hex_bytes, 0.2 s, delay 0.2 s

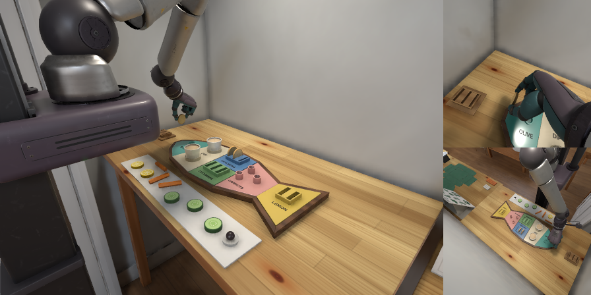R -173 286 975, -25 92 29, 75 0 66, 19, tips 15 22 124, 15 69 125, 6 44 64, -10 43 56, -22 42 51. Base. Camera 413, -1 40 91, 100 2 0

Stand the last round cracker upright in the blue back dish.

5EA83C70A7EF86380EF43800800800800800800800800800800800800800800800800800800
